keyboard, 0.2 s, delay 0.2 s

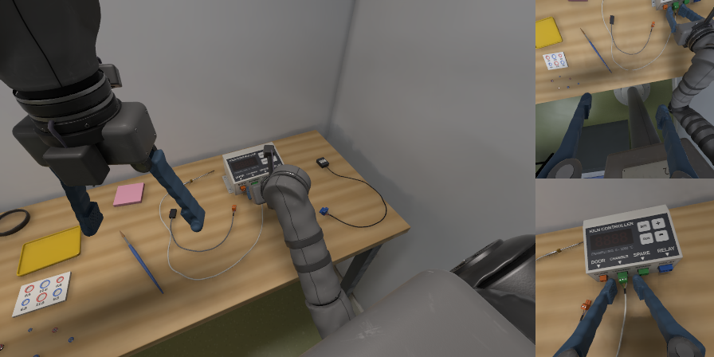R -28 550 491, -27 72 64, 92 0 39, 32. L -164 279 194, 0 100 0, 100 0 5, 124. Camera 578, 0 71 70, 100 0 0

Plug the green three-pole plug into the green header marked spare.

R> x32
